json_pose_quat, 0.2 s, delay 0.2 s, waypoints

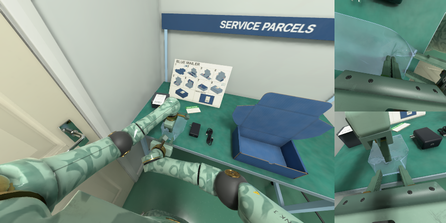R 483 118 15, 89 -7 -45, -8 -100 0, 47. L 546 115 13, 0 0 -100, -100 8 0, 2. Base. Head 16 45. Camera 139 22 589, 68 20 -70, 28 -96 0
{"right": {"position": [0.483, 0.118, 0.015], "rotation": [0.022, 0.852, -0.036, 0.522], "gripper": 0.047}, "left": {"position": [0.546, 0.115, 0.013], "rotation": [0.002, 0.679, -0.734, 0.000], "gripper": 0.002}, "base": [0.000, 0.000, 0.000], "head": [0.280, 0.780]}

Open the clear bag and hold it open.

{"right": {"position": [0.483, 0.118, 0.013], "rotation": [0.021, 0.856, -0.031, 0.515]}, "left": {"position": [0.535, 0.117, 0.029], "rotation": [0.025, 0.678, -0.734, -0.034], "gripper": 0.000}, "base": [0.000, 0.000, -0.001], "head": [0.262, 0.780]}
